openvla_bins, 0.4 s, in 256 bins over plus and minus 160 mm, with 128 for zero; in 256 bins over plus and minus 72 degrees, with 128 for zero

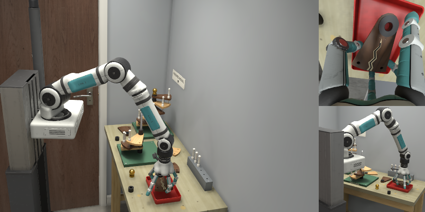R 16 402 1603, -6 92 40, 90 22 -37, 76, tips 0 -45 146, 100 -33 140, 29 38 146, -27 37 146, -100 -32 140. Base. Camera 1017, 7 -92 -38

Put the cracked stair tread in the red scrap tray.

128 128 129 128 128 128 100 128 128 128 128 128 128 127 127 127 128 129 128 128 128 128 128 128 128
